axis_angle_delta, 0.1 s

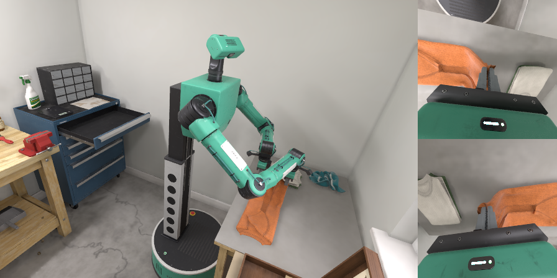R 540 104 951, 0 17 -99, 0 -99 -17, 2. L 383 106 953, 0 17 -99, 0 99 17, 5. Base. Camera 461 -1053 1740, -31 83 -47, 91 40 10

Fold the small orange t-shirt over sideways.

right position: -0.1 -2.2 0.9; rotation: 0.98 0.19 0.00 1.6; gripper: 0.4
left position: 0.0 -2.2 1.0; rotation: 0.98 0.19 0.00 1.6; gripper: 0.4
base: 0.0 0.0 0.0
